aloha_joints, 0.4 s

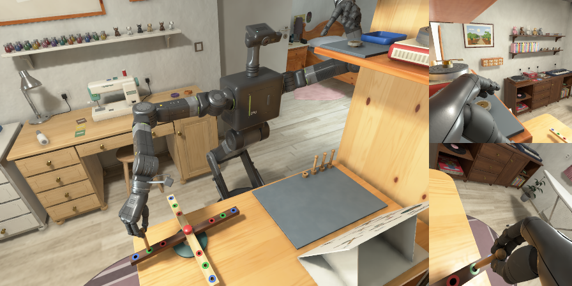R joints 57 99 -63 85 66 -53 54, 379 -715 168, 8 -2 -100, 59 -81 6, 1, tips 15 37 124, 24 56 125, 6 49 125, -10 43 56, -22 41 51. L joints 118 43 -35 100 98 -85 66, 332 113 680, 14 -74 -65, -88 21 -43, 96, tips 15 12 123, 21 -106 124, 4 -106 125, -13 -107 122, -28 -104 102. Torso joints 289. Base. Camera 968 -710 848, -75 37 -55, 48 88 -7
[2.061, 0.753, -0.615, 1.738, 1.708, -1.481, 1.154, 1.00, 0.015, 0.012, 0.123, 0.021, -0.106, 0.124, 0.004, -0.106, 0.125, -0.013, -0.107, 0.122, -0.028, -0.104, 0.102, 1.003, 1.721, -1.102, 1.486, 1.145, -0.917, 0.946, 0.01, 0.015, 0.037, 0.124, 0.024, 0.056, 0.125, 0.006, 0.049, 0.125, -0.010, 0.043, 0.056, -0.022, 0.041, 0.051, 0.289, 0.000, 0.000, 0.000]

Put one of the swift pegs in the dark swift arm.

[2.061, 0.753, -0.615, 1.738, 1.708, -1.481, 1.154, 1.00, 0.015, 0.012, 0.123, 0.021, -0.106, 0.124, 0.004, -0.106, 0.125, -0.013, -0.107, 0.122, -0.028, -0.104, 0.102, 1.004, 1.713, -1.096, 1.482, 1.147, -0.932, 0.939, 0.00, 0.017, 0.043, 0.122, 0.023, 0.049, 0.123, 0.006, 0.050, 0.125, -0.010, 0.043, 0.055, -0.021, 0.041, 0.052, 0.289, 0.000, 0.000, 0.000]
